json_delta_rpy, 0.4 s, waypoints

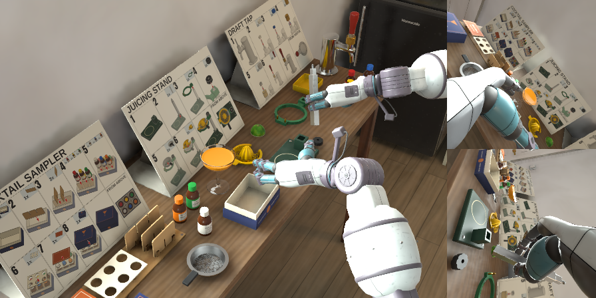R 633 -369 150, 68 -40 -61, 65 71 27, 15, tips 22 40 153, 34 74 154, 9 75 154. L 643 24 241, 41 -84 -35, -80 -52 31, 119, tips 21 13 152, 30 -130 154, 6 -130 154. Base. Camera 423 1129 1163, 26 -74 -63, -95 -33 0

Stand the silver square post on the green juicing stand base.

{"right": {"position": {"x": 11.3, "y": 51.4, "z": -0.6}, "rotation": {"roll": -20.4, "pitch": -9.2, "yaw": 17.3}, "grip": 0.00, "thumb": {"thumb_x": 1.0, "thumb_y": 16.9, "thumb_z": -5.0}, "index": {"index_x": -1.5, "index_y": -8.9, "index_z": -2.9}, "middle": {"middle_x": -0.7, "middle_y": -7.9, "middle_z": -3.2}}, "left": {"position": {"x": -0.2, "y": 0.1, "z": 0.0}, "thumb": {"thumb_x": -0.1, "thumb_y": 0.0, "thumb_z": 0.0}}, "base": {"forward": -0.1, "left": 0.0, "turn_left": 0.0}}
